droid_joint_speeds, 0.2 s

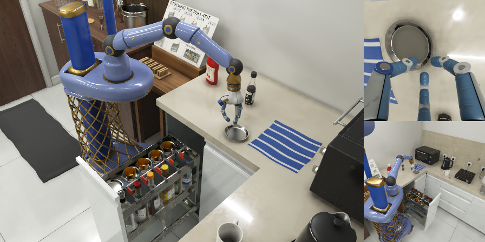R joints -9 60 -16 58 4 55 -129, 711 -30 530, 15 -18 -97, -61 76 -24, 27, tips 0 -22 147, 19 11 147, -19 11 147. Torso joints 579. Base. Camera 980 -1163 1480, -33 69 -65, 90 43 1

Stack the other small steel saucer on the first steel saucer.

[0.00, 0.04, 0.01, 0.01, 0.00, -0.05, 0.01, 0.81, 0.000, 0.000, 0.000, 0.000, 0.000, 0.000, 0.000, 0.000, 0.000, 0.000, 0.000, 0.000, 0.00]
